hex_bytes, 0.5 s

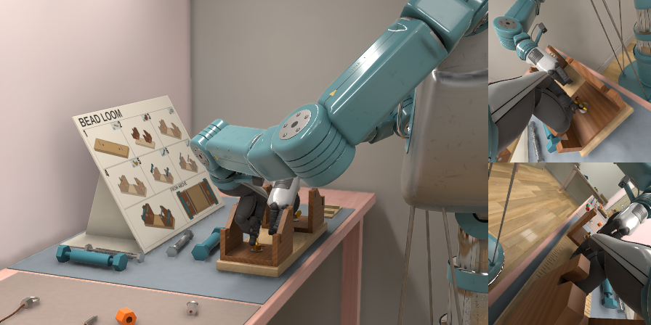R 80 458 1518, -3 100 -5, -35 -5 -94, 7, tips 17 31 103, 18 63 105, 6 43 73. L 15 423 1422, 0 100 0, -48 0 -88, 0, tips 22 -44 81, 17 -46 124, 6 -44 74. Base. Camera 471, 0 19 98, 100 0 0

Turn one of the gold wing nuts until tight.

800800800800800800E1B8008008008008008008008008009017D97FA800800800FFF8008008008007F3800800800800800800800
